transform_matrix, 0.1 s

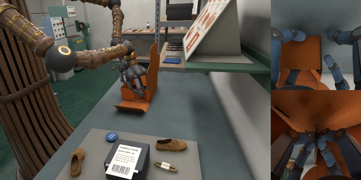R 679 68 40, 35 -25 -90, 93 19 31, 1, tips 0 -10 176, 11 2 174, 1 10 177, -10 -1 173. L 583 263 36, 43 -6 -90, -57 76 -32, 81, tips 0 46 178, 45 0 177, 0 -55 179, -43 0 177. Base. Camera 856 -794 500, -22 87 -44, 97 23 -4
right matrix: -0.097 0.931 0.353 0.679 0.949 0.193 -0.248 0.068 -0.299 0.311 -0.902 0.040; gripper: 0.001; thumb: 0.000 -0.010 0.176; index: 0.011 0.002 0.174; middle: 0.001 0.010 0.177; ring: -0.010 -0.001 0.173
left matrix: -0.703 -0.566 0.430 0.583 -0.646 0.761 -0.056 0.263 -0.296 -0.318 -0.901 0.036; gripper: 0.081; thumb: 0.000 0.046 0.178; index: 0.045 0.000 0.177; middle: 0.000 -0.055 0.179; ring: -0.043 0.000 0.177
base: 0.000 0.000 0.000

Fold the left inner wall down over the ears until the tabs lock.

right matrix: -0.099 0.934 0.344 0.678 0.948 0.193 -0.251 0.067 -0.301 0.302 -0.905 0.029; gripper: 0.000; thumb: 0.000 0.007 0.165; index: -0.012 -0.001 0.158; middle: 0.000 -0.018 0.156; ring: 0.010 0.000 0.160
left matrix: -0.690 -0.590 0.419 0.581 -0.661 0.750 -0.032 0.268 -0.295 -0.299 -0.907 0.033; gripper: 0.067; index: 0.044 0.000 0.177; middle: 0.000 -0.043 0.177; ring: -0.043 0.000 0.178
